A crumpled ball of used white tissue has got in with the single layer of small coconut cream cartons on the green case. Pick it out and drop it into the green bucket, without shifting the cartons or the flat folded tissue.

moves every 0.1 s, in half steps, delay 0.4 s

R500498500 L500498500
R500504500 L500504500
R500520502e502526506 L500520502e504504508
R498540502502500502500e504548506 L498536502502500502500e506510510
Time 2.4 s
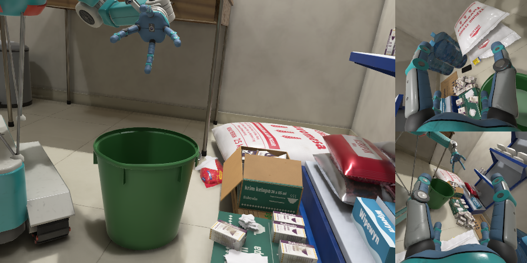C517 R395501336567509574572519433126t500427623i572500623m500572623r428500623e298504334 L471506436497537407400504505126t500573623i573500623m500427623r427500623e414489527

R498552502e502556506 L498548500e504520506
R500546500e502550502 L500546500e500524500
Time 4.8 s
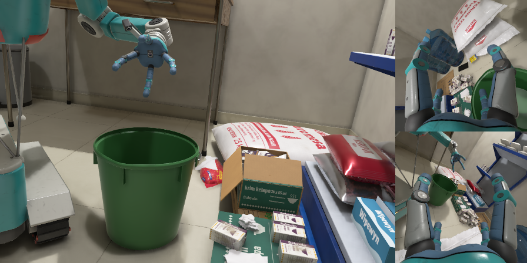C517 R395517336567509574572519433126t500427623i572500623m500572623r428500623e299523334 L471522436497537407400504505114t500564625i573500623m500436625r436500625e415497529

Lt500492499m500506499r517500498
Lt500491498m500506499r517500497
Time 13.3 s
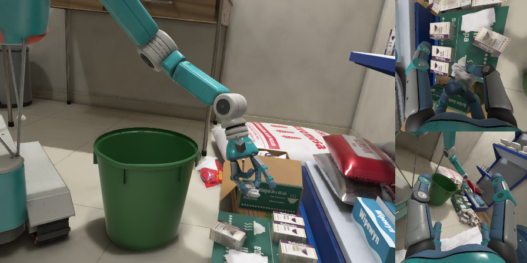C517 R395517336567509574572519433126t500427623i572500623m500572623r428500623e299523334 L543588430531587463423501436029t500521624i573500623m500478624r517500579e472515490

hold
L496484502498498500500
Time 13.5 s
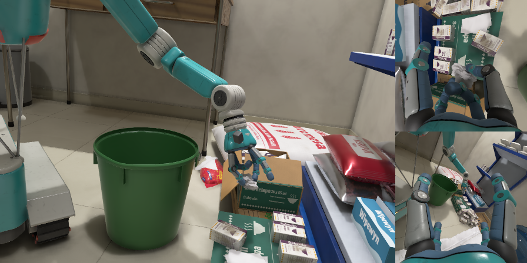C517 R395517336567509574572519433126t500427623i572500623m500572623r428500623e299523334 L541583431531587463423501436029t500521624i573500623m500478624r517500579e471514494

L492468502496496498500
L484450504496494496500
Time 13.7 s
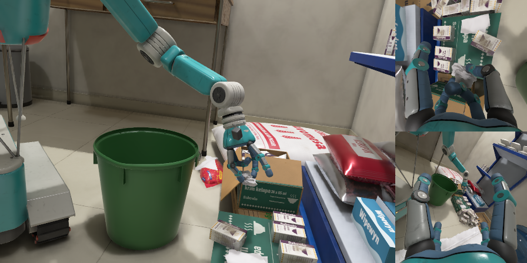C517 R395517336567509574572519433126t500427623i572500623m500572623r428500623e299523334 L540582431531587463423501436029t500521624i573500623m500478624r517500579e471513495

L476436506496492494500
L466422510492492492500
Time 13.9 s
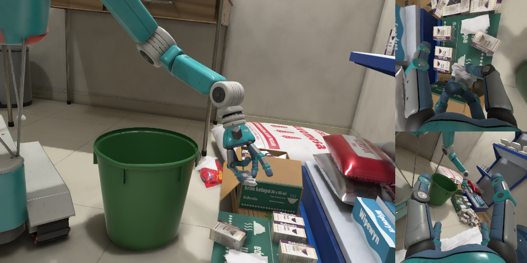C517 R395517336567509574572519433126t500427623i572500623m500572623r428500623e299523334 L540582431531587463423500436029t500521624i573500623m500478624r517500579e471513495

L456414514490490490500
L444414516490488490500e450486554
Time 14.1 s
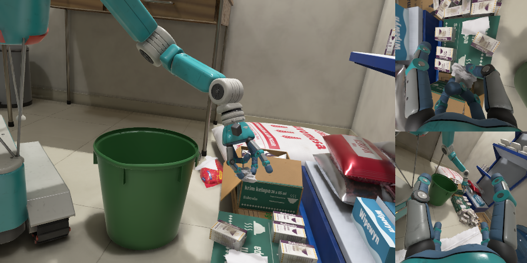C517 R395517336567509574572519433126t500427623i572500623m500572623r428500623e299523334 L539579431532587462424500435029t500521624i573500623m500478624r517500579e470512497

L436424517490488490500
L424440521490488490500
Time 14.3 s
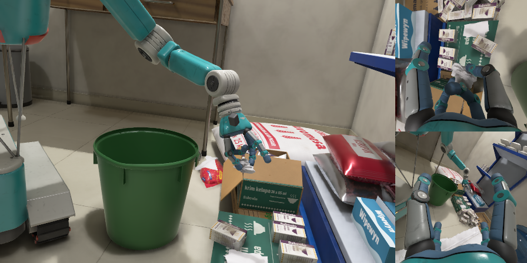C517 R395517336567509574572519433126t500427623i572500623m500572623r428500623e299523334 L537572432535586462426501433029t500521624i573500623m500478624r517500579e467511501

L412456523490488490500
L406478523490488490500
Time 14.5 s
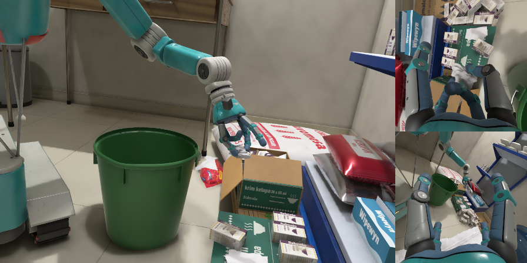C517 R395517336567509574572519433126t500427623i572500623m500572623r428500623e299523334 L532563433540583460428501430029t500521624i573500623m500478624r517500579e463510507

L404498523490486488500
L408518521490488488500
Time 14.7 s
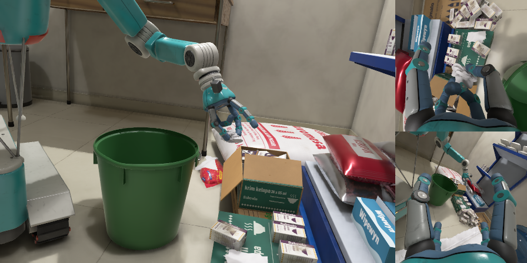C517 R395517336567509574572519433126t500427623i572500623m500572623r428500623e299523334 L526555435545580460432502427029t500521624i573500623m500478624r517500579e456509512

L410534521490488490500
L416550519490488490500
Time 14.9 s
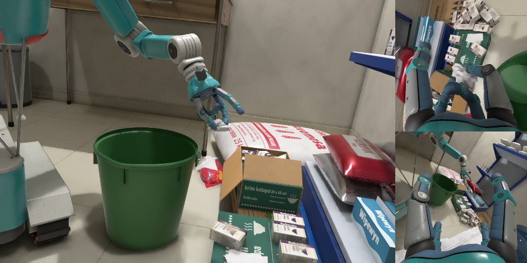C517 R395517336567509574572519433126t500427623i572500623m500572623r428500623e299523334 L516550438550577459435502424029t500521624i573500623m500478624r517500579e446510516

L424558517490490490500
L436560515492492492500
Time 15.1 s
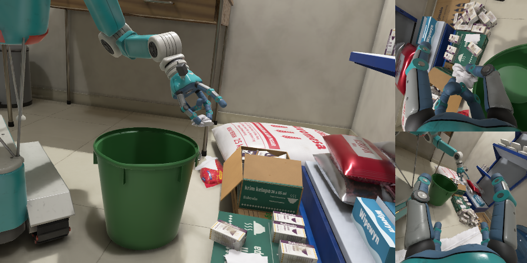C517 R395517336567509574572519433126t500427623i572500623m500572623r428500623e299523334 L506550440555573460439502421029t500521624i573500623m500478624r517500579e431512518

L446556514494492494500
L458546510496494496500
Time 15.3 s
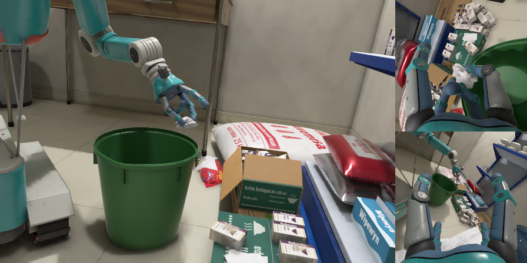C517 R395517336567509574572519433126t500427623i572500623m500572623r428500623e299523334 L496554443560569460443501418029t500521624i573500623m500478624r517500579e415512517

L468536506
L480528504
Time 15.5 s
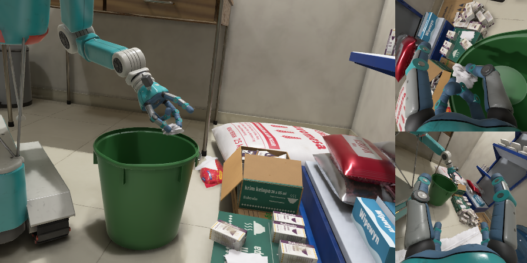C517 R395517336567509574572519433126t500427623i572500623m500572623r428500623e299523334 L488560445564565460447500415029t500521624i573500623m500478624r517500579e401512513

L488518504500500500500
L494508502
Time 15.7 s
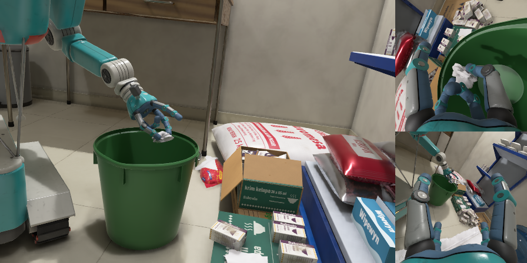C517 R395517336567509574572519433126t500427623i572500623m500572623r428500623e299523334 L482567447567563461449500414029t500521624i573500623m500478624r517500579e392511509

hold
hold
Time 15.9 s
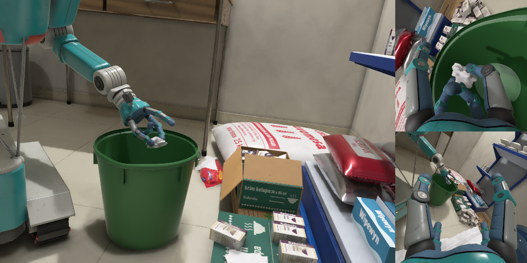C517 R395517336567509574572519433126t500427623i572500623m500572623r428500623e299523334 L479571448568562461450500413029t500521624i573500623m500478624r517500579e388510506

hold
hold
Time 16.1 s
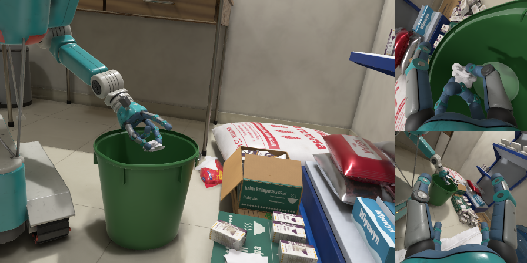C517 R395517336567509574572519433126t500427623i572500623m500572623r428500623e299523334 L477573448568562461450500413029t500521624i573500623m500478624r517500579e387510506

hold
hold
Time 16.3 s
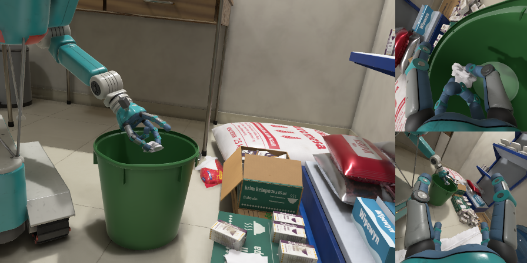C517 R395517336567509574572519433126t500427623i572500623m500572623r428500623e299523334 L477574448568562461450500413029t500521624i573500623m500478624r517500579e386510505

hold
hold
